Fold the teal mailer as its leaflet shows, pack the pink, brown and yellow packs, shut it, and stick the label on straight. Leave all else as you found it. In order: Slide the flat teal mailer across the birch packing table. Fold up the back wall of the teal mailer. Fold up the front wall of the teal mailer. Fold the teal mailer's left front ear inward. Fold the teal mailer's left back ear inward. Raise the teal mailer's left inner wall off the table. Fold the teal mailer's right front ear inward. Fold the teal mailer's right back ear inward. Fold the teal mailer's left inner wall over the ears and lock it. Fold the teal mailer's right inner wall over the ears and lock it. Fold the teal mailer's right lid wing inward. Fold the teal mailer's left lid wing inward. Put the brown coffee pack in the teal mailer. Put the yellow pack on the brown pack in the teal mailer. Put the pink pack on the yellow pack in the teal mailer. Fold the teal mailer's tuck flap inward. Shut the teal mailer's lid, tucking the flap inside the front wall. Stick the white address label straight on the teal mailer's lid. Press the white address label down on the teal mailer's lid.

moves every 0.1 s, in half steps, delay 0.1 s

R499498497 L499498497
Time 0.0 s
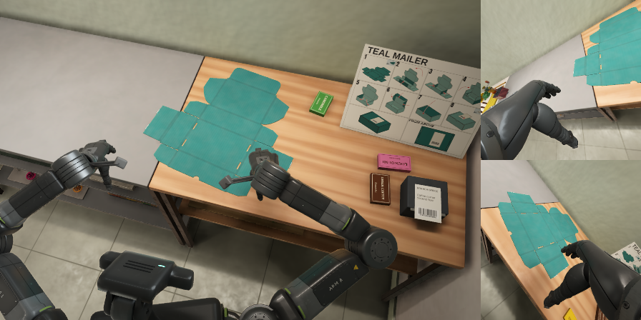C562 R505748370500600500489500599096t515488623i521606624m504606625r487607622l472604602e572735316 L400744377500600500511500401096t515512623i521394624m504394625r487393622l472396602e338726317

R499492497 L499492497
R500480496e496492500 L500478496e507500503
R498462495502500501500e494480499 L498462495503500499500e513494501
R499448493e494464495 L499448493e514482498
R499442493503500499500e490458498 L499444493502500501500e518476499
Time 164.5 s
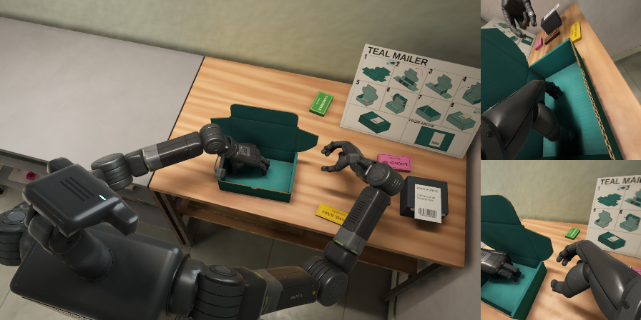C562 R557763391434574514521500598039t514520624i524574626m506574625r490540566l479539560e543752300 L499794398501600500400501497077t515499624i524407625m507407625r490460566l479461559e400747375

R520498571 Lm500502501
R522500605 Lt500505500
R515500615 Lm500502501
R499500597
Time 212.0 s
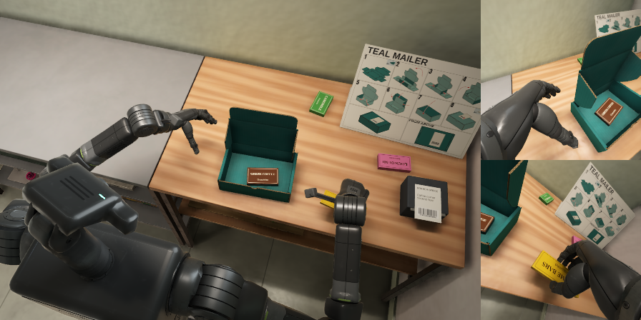C562 R566769359500600500541500591041t516517624i521573625m504573625r487571622l472590609e547747264 L464758412549584478460500409096t515512623i521394624m504394625r487393621l472396602e363751375

R499498502
hold
hold
R458496516500494500500
R418498530500488500500e495516526
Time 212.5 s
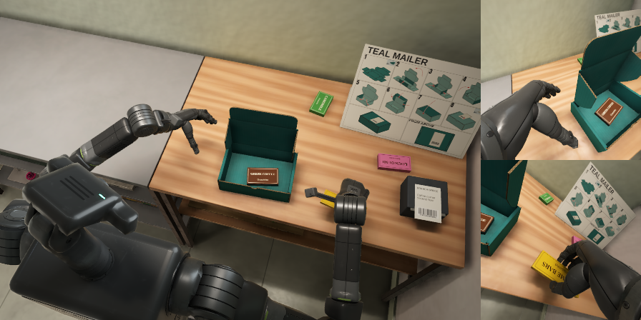C562 R566769359500600500541500591041t516517624i521573625m504573625r487571622l472590609e547747264 L464758412549584478460500409096t515512623i521394624m504394625r487393621l472396602e363751375

R389498539500484500500
R387498540500484500500
R388496538500484500500
R388496536500484500500t498512498m500497499r501498499
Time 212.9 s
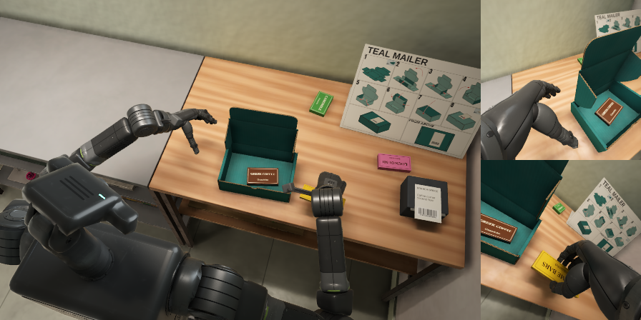C562 R549769366500600500533500594041t516517624i521573625m504573625r487571622l472590609e546750270 L464758412549584479460500409096t515512623i521394624m504394625r487393621l472396602e363751375

R386498531502484501500
R387498529502484501500
R394498534500484500500
R402498545500484500500
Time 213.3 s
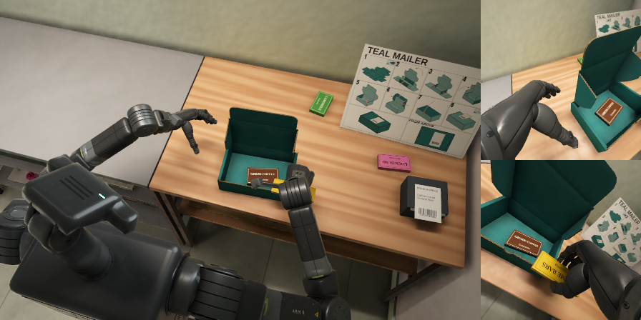C562 R528769372500600500523500597041t515517624i521573625m504573625r488572621l472590609e543755281 L464758412549584478460500409096t515512623i521394624m504394625r487393621l472396602e363751375

R417500561500484500500
R433504573500486500500
R454516576500488500500
R469534567500490500500
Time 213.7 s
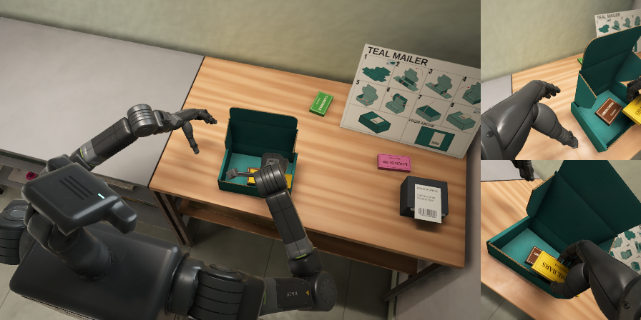C562 R511770383501600500513500599041t514517624i521573625m504573625r488572621l472590609e537759297 L464758412549584479460500409096t515512623i521394624m504394625r487393621l472396602e363751375

R480554548502492501500
R488566530502494501500t500512498r500498500
R495570511
R497564501
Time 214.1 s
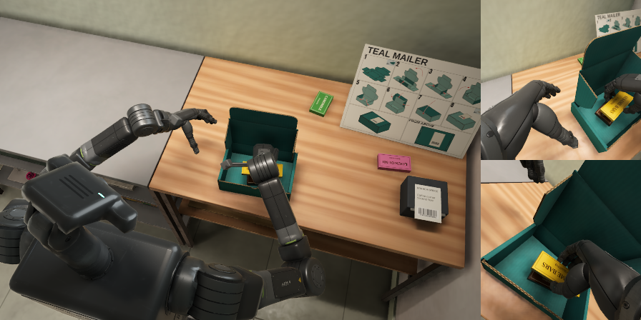C562 R507779393500600500507500600041t514517624i521573625m504573625r488572621l472590609e532762303 L464758412549584478460500409096t515512623i521394624m504394625r487393621l472396602e363751375

R499548497
R501534498
R500516500
R498506499
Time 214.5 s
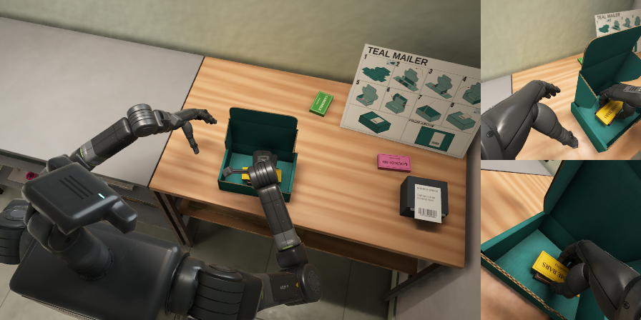C562 R507789394500600500507500600041t514517624i521573625m504573625r488572622l472590609e530764299 L464758412549584478460500409096t515512623i521394624m504394625r487393621l472396602e363751375

Rt501512498i499495499
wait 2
Rt501506500i500497500m500499500r500499500
Rt499500500i501500500m500500501r500500501
Rt500499500i500501500m500501500r500501500l500501500
Rt500499500i500502500m500502500r500502500l500502499
Rt500498500i500503500m500503500r500503499l500503499
Rt500498500i500503500m500503500r500503500l500504499
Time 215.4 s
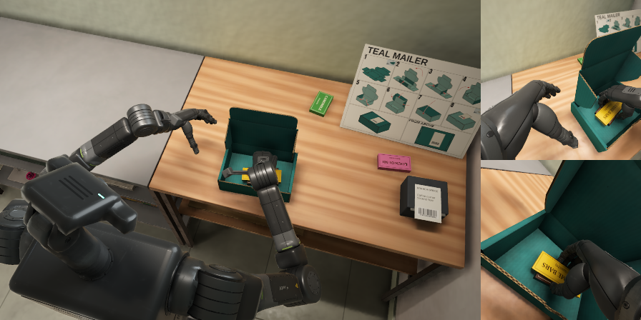C562 R507790394500600500507500600044t514515624i521574625m504574625r488573622l472590609e530765299 L464758412549584478460500409096t515512623i521394624m504394625r487393621l472396602e363751375

Rt500494500i500510500m500509500r500509500l499507497
Rt501496500i500511500m500510500l500504498
Rt501499500m500510500l500502499
Ri500501500m500505500l499500500
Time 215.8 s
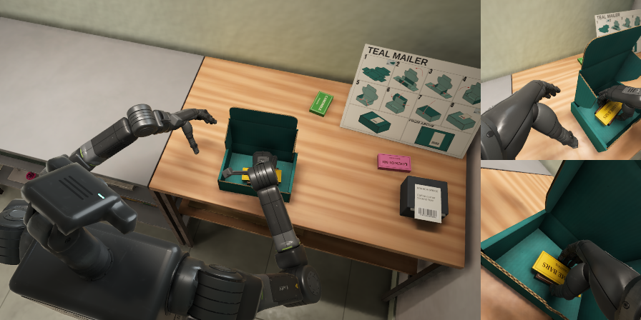C562 R506790394500600500507500600056t514510624i521582625m504581625r487581622l473593608e530765299 L464758412549584478460500409096t515512623i521394624m504394625r487393621l472396602e363751375

Rt500501500m500499500l499500500
Ri500498500m500497500l500499500
Rl500499500
Rl499501500
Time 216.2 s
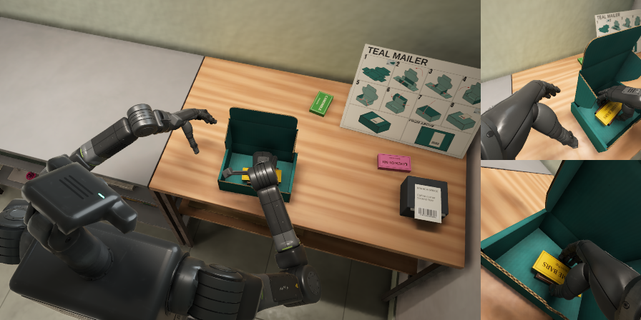C562 R507790394500600500507500600058t515511624i521583625m504585625r488583622l472591609e530765299 L464758412549584478460500409096t515512623i521394624m504394625r487393621l472396602e363751375

R499476497l499498500
R498436499l500497500
R500402500l500499499
R500388500l500500499
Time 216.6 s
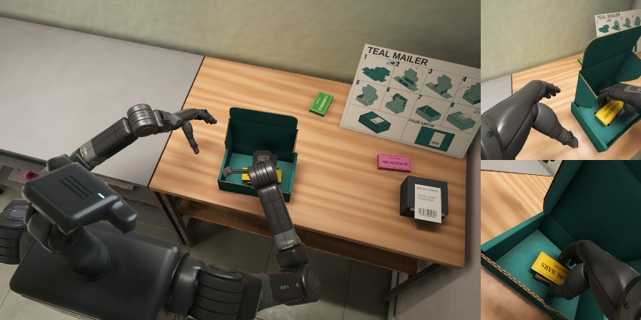C562 R507786394500600500507500600057t515511624i521583625m504583625r488583622l473586610e531764300 L464758412549584478460500409096t515512623i521394624m504394625r487393621l472396602e363751375

R499410497l500500499
R497448497l500499500
hold
hold
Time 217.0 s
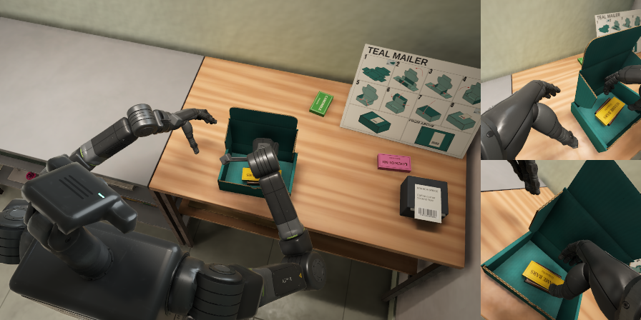C562 R507769394500600500507500600057t515511624i521583625m504583625r488583622l473585609e533759307 L464758412549584478460500409096t515512623i521394624m504394625r487393621l472396602e363751375

hold
R515498458t500494500i500505500m500506500r500506500l500506500 L460496506
R533498418500502500500t500492500i500508500m500508500r500508500l500507499 L422494512
R553498399r500507500 L395492517
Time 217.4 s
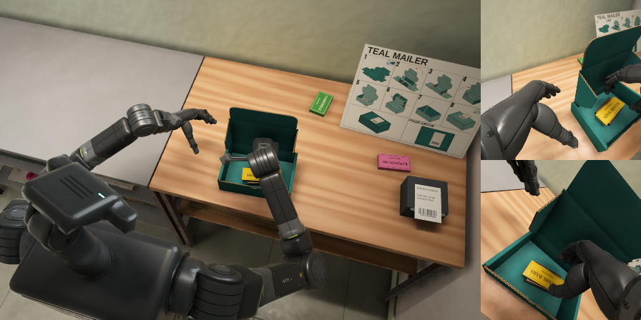C562 R507769392500600500507500600059t515510624i521584625m504584625r487584622l472587609e534759305 L463758412549584478459500409096t515512623i521394624m504394625r487393621l472396602e361751375

R566498409500502500500i500503500 L394492515
R584498433500502500500 L395494517
R597498457l499504499e532468422 L396494520
R604500484498502499500 L396494520
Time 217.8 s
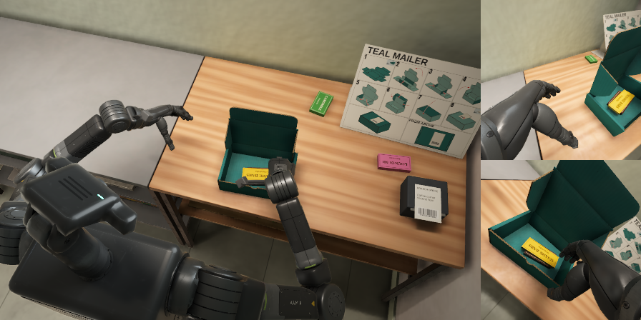C562 R520769375500600501508499600072t515503624i521590625m504591625r487591622l473589609e543755285 L443757415549584479460500408096t515512623i521394624m504394625r487393621l472396602e344749371

R604500509498502499500 L396494520
R599500539 L396494520
R590500564500504500500 L401494518
R579502583 L435496512
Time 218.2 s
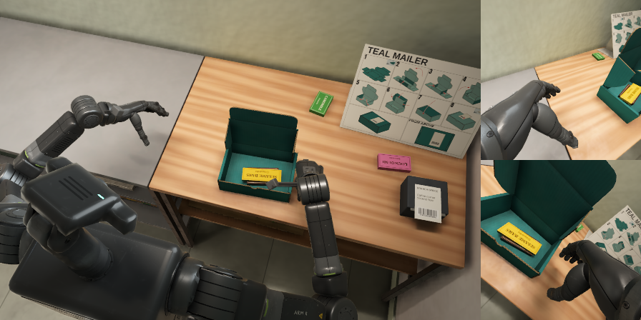C562 R540769375500600500509500600073t515503624i521590625m504591625r487591622l472592608e547750280 L423756419549584479460501408096t515512623i521394624m504394625r487393621l472396602e329743364

R573504594 L471498506
R574504598501502498500
R573504600
R573502600501502498500 L501498498
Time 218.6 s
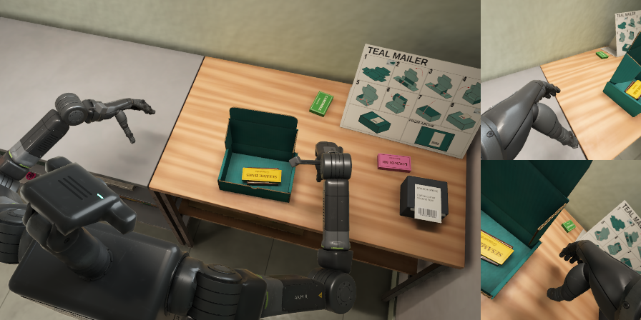C562 R553770390499600500511500599073t515503624i521590625m504591625r487591622l472592608e547748296 L414755421549584479460500409096t515512623i521394624m504394625r487393621l472396602e323740361

R571500599501502498500
R571500599501504498500
R567502593
R543500564
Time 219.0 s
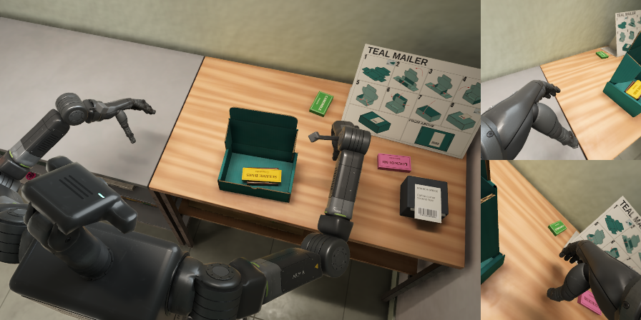C562 R569771411499600499512501599073t515503624i521590625m504591625r487591622l472592608e545741316 L414755421549584479460500408096t515512623i521394624m504394625r487393621l472396602e323740361

R520498529
hold
hold
hold
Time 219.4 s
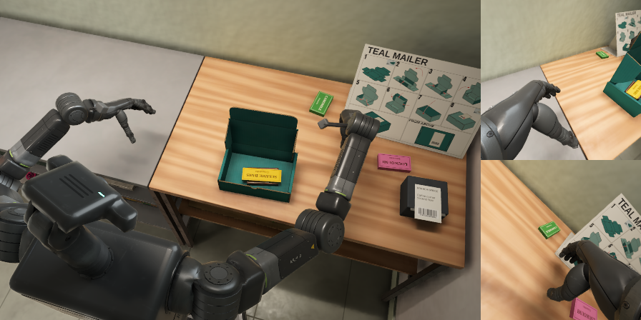C562 R575771420500600499513501599073t515503624i521590625m504591625r487591622l472592608e542735326 L414755421549584479460500408096t515512623i521394624m504394625r487393621l472396602e323740361

hold
hold
B500494500
B500482500
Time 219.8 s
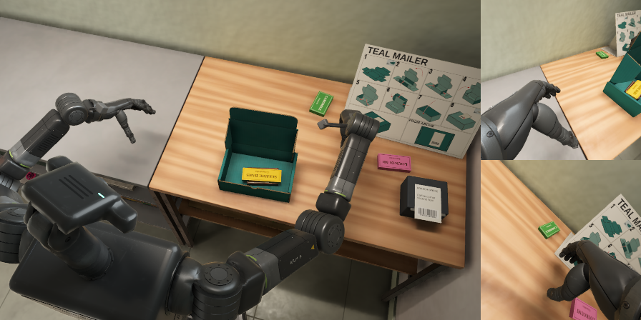C562 R575771419500600500513500599073t515503624i521590625m504591625r487591622l472592608e542736326 L414755421549584479460500408096t515512623i521394624m504394625r487393621l472396602e323740361

B500467500
B499455500
B499447499
B499442499
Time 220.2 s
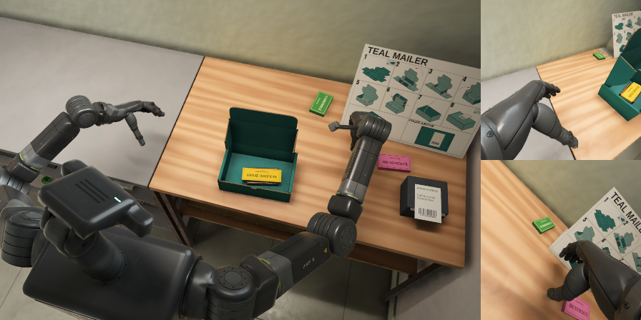C562 R585771416501600500513500599073t515503624i521590625m504591625r487591622l472592608e553736323 L425756418550584478460500408096t515512623i521394624m504394625r487393621l472396602e335741358

B499442499
B499447500
B500455500
B500466500
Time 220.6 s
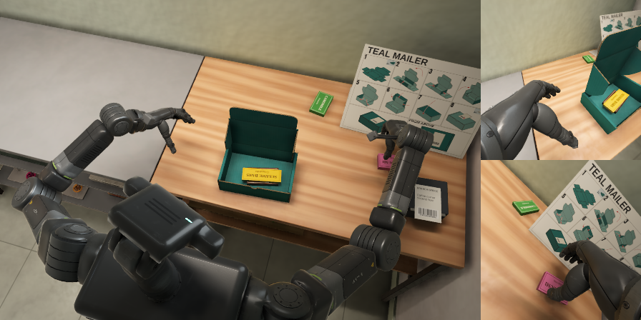C562 R610772409500600500513500599073t515503624i521590625m504591625r487591622l472592608e577736315 L450755410549584478459500409096t515512623i521394624m504394625r487393621l472396602e358740351

B500479500
hold
hold
hold
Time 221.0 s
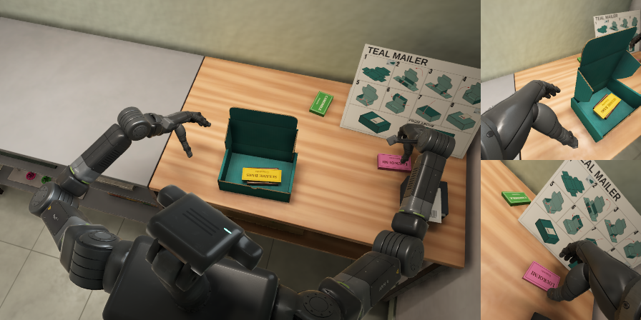C562 R620772406500600500513500599073t515503624i521590625m504591625r487591622l472592608e586736313 L460755408549585479460500409096t515512623i521394624m504394625r487393621l472396602e367740348

hold
hold
hold
hold
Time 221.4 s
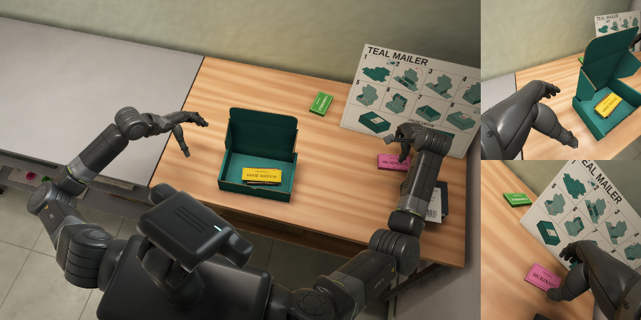C562 R618771406500600500513500599073t515503624i521590625m504591625r487591622l472592608e586736313 L458755408549584478460500409096t515512623i521394624m504394625r487393621l472396602e367740348

hold
hold
R499530497
R501564498
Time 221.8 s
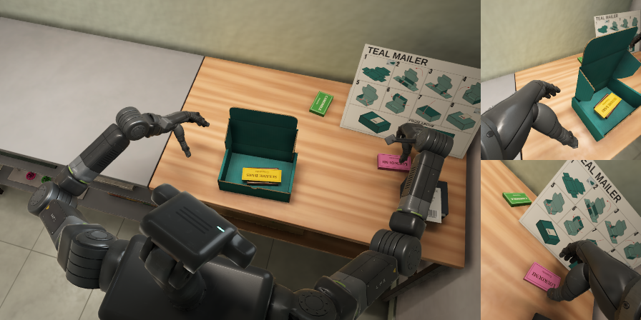C562 R619771406500600500513500599073t515503624i521590625m504591625r487591622l472592608e586736313 L458755408549584478459500409096t515512623i521394624m504394625r487393621l472396602e367740348

R503582497
R503568499
R501556498
R499548497
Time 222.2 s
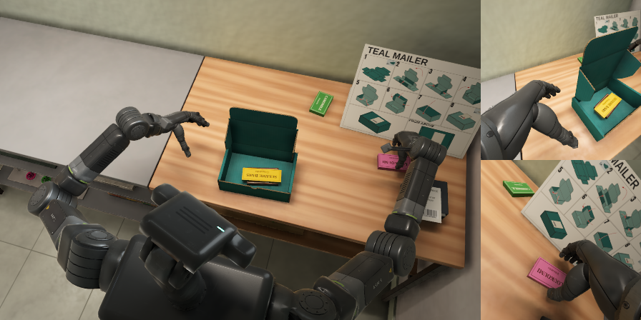C562 R619784406500600500513500599073t515503624i521590625m504591625r487591622l472592608e584739313 L459755408549584478460500409096t515512623i521394624m504394625r487393621l472396602e367740348

R499542497
R501534498
R501520498
hold
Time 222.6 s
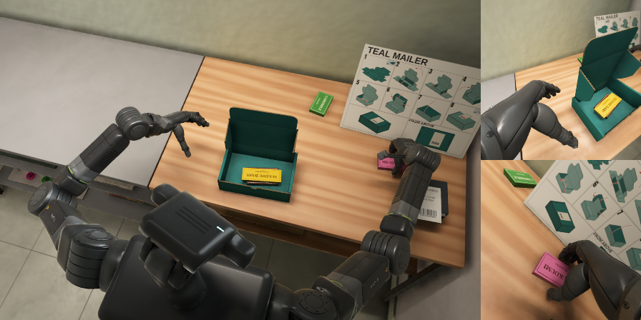C562 R619793406500600500513500599073t515503624i521590625m504591625r487591622l472592608e582741314 L458755408549584478460500409096t515512623i521394624m504394625r487393621l472396602e367740348

R498498499
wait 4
R499496497
hold
R502496496
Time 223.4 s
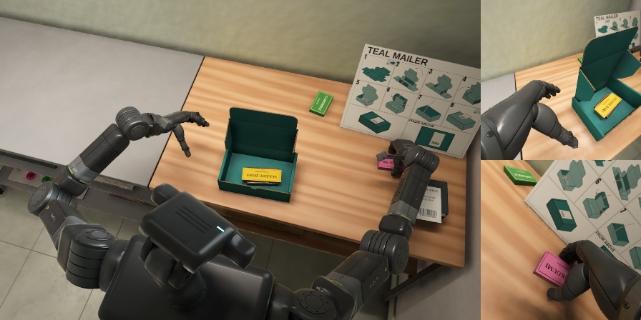C562 R619794406500600500513500599073t515503624i521590625m504591625r487591622l472592608e581741314 L458755408549584478459500409096t515512623i521394624m504394625r487393621l472396602e367740348

hold
hold
hold
Rt500505500i500495500m500495500r500495500l500495501
hold
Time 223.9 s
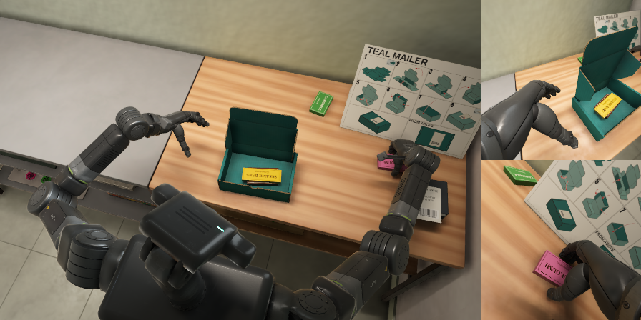C562 R620794406500600500513500599073t515503624i521590625m504591625r487591622l472592608e581741314 L458755408549584478459500409096t515512623i521394624m504394625r487393621l472396602e367740348

Rt500505500i500495500m500495500r500495500l500495501
Rt500504500i500495500m500495500r500495500l500500499
Rt500504500i500495500m500495500r500495500l499502499
Rt500504500i500495500m500495500r500495500l499503498
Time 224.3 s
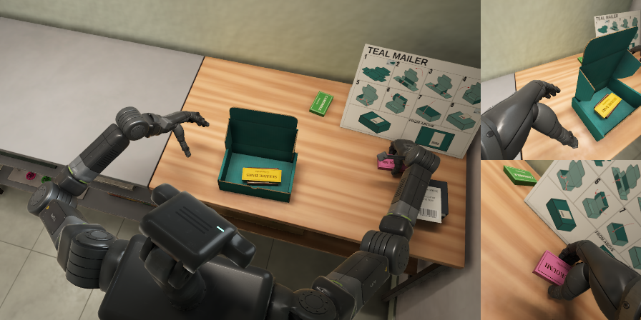C562 R620794406500600500513500599061t515509624i521584625m504585625r488585622l473583611e581741314 L458755408549584478459500409096t515512623i521394624m504394625r487393621l472396602e367740348

Rt500504500i500495500m500495500r500495500l499503498
Rt500504500i500495500m500495500r500495500l499503498
Rt500504500i500495500m500495500r500495500l499508498
Rt500502500i500499500m500500499r500495500
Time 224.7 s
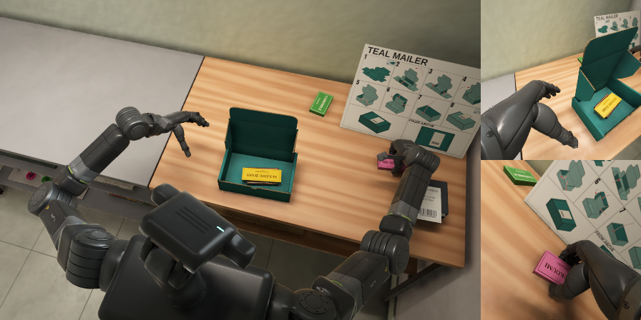C562 R620794406500600500513500599052t515512624i521579625m504579625r488579622l473582611e581741314 L458755408549584478459500409096t515512623i521394624m504394625r487393621l472396602e367740348

Rt500507500i500498500r500499500
Rt500512499i500496500m500499500r500499500
R499486497t500513498i500495499m500497500
R498466499t500513498i500493499m500496500
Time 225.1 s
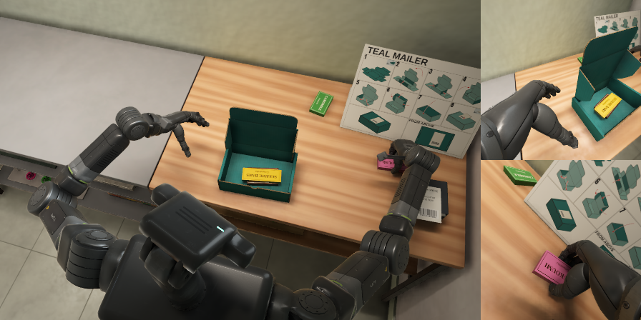C562 R620794406500600500513500599051t515513625i521578626m504579625r487577622l472590609e581741314 L458755408549584478459500409096t515512623i521394624m504394625r487393621l472396602e367740348

R498440499m500496499
R499418497r500497499
R501400498
R498388499
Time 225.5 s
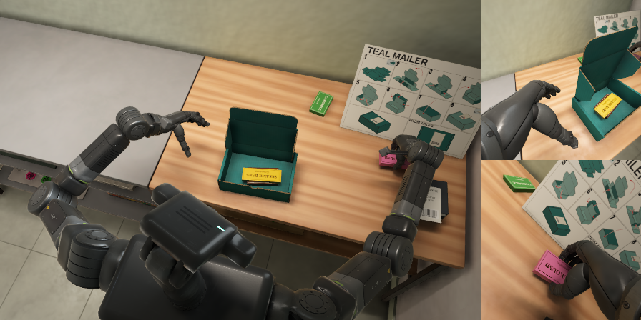C562 R620785406500600500513500599049t516514624i521578625m504578625r487577622l472590609e583740312 L459755408549584478459500409096t515512623i521394624m504394625r487393621l472396602e367740348

R498408499
R499446497
hold
hold
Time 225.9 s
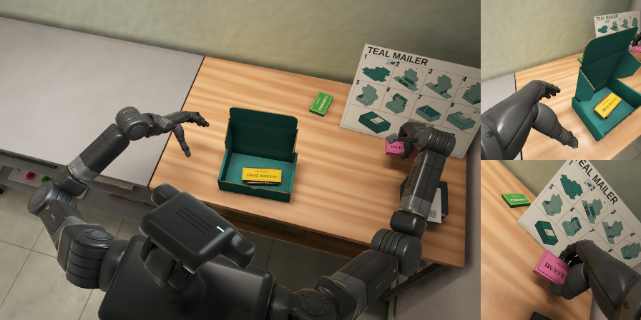C562 R619769406500600500513500599049t516514624i521578625m504578625r487577622l472590609e586735313 L458755408549584478459500409096t515512623i521394624m504394625r487393621l472396602e367740348

hold
R456496480
R414496462
R383498448
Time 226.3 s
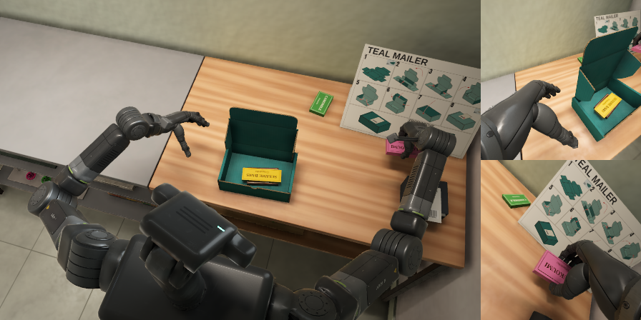C562 R618769405500600500514500599049t516514624i521578625m504578625r487577622l472590609e586736311 L459755408549584478459500409096t515512623i521394624m504394625r487393621l472396602e367740348

R384496446500498500500
R382498445t498512498r501498500
R383500448499498502500
R385498449499498502500
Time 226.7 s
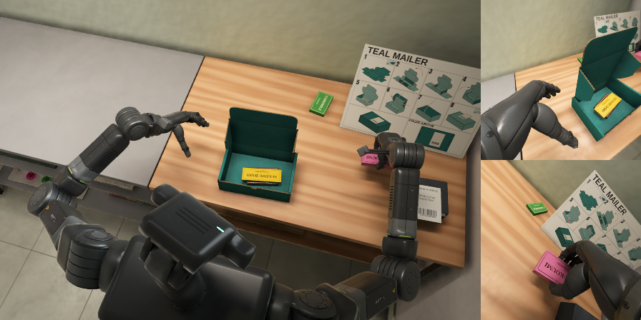C562 R596769395501600500513500599049t515514624i521578625m504578625r487577622l472590609e586747299 L458755408549584478459500409096t515512623i521394624m504394625r487393621l472396602e367740348

R385498449
R383498448499498502500
R383498448t500512499
R385498449500498500500
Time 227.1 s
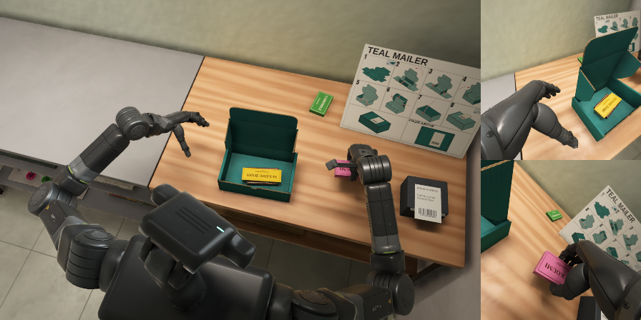C562 R574769386501600500512500599049t514514624i521578625m504578625r488578622l472590609e584754292 L458755408549584478459500409096t515512623i521394624m504394625r487393621l472396602e367741348

R385498449500498500500
R384498451
R382498454499496502500
R384498466
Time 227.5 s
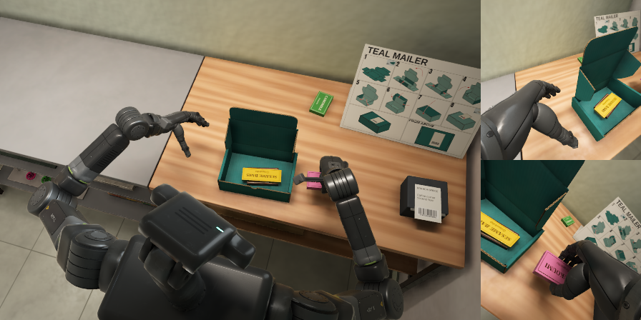C562 R552769376501600500511499599049t514514624i521577625m504578625r488578622l472590609e578760290 L458755408549584478459500409096t515512623i521394624m504394625r487393621l472396602e367741348

R383498481
R385498502t501512499
R385496520500498500500
R396498540500496500500e432502575
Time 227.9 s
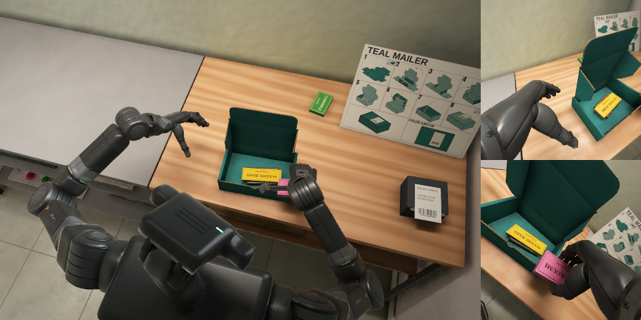C562 R530769372500600500509500600049t514514624i521577625m504578625r488577622l472590609e568765296 L458755408549584478459500409096t515512623i521394624m504394625r487393621l472396602e367741348

R410498557e437492574
R431506572e449484567
R448516579499498502500e471474562
R469536572e489478539
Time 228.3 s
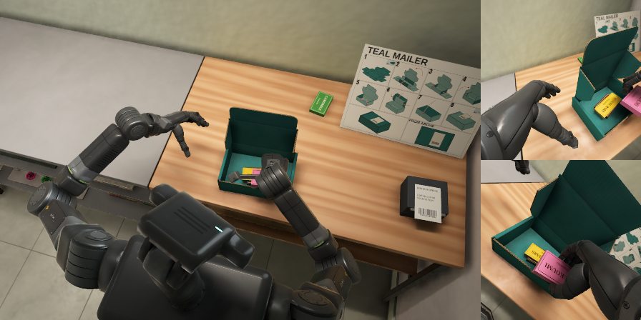C562 R511769382501600500508500600049t515514624i521577625m504578625r488577622l472590609e556764310 L458755408549584478460500409096t515512623i521394624m504394625r487393621l472396602e367740348

R484552554e492492516
R493564530e493510490
R498564510
R502554501
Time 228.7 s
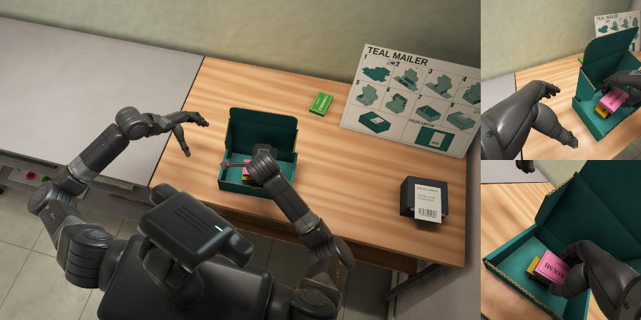C562 R506778393500600499507501600049t515514624i521577625m504578625r488577622l472590609e553762315 L458756408549584478460500409096t515512623i521394624m504394625r487393621l472396602e367741348

R503538497
R503520497
hold
hold
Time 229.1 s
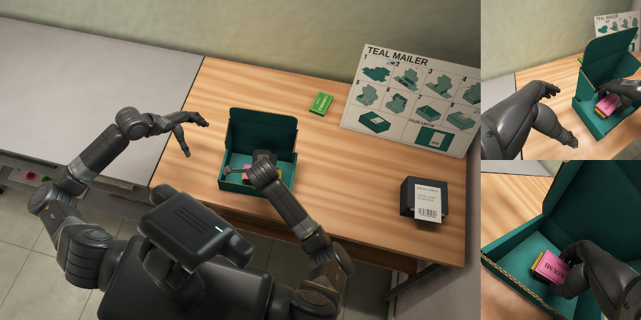C562 R506787394500600500507500600049t515513624i521577625m504577625r488577622l472590609e553764312 L458755408549584478459500409096t515512623i521394624m504394625r487393621l472396602e367740348

R501502498500500500500t500509499i500495499r500499500
Rt500503500i500498500m500499500
Rt500499500i500501500m500501500r500501500
Rt500499500i500502500m500502500r500502500l500501499
Rt500499500i500502500m500502500r500503500l500502499
Rt500498500i500503500m500503500r500503500l500504499
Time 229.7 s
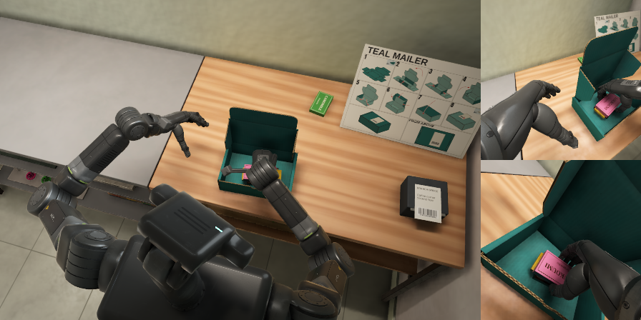C562 R506787394500600500507500600053t515511624i521579625m504579625r488578622l472590609e553764312 L458755408549584478459500409096t515512623i521394624m504394625r487393621l472396602e367741348

Rt500495500i500507500m500506500r500507500l500507498
Rt500495500m500506500r500507500
Rt500497500l500502499
Rm500502500l500499500
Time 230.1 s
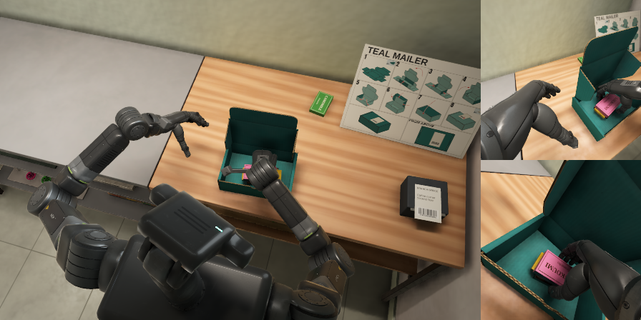C562 R506787394500600500507500600063t515507624i521585625m504585625r488586622l473594607e553764312 L458755408549584478459500409096t515512623i521394624m504394625r487393621l472396602e367741348

hold
Rl499499500
Rl499500500
Rl499499500
R501492498
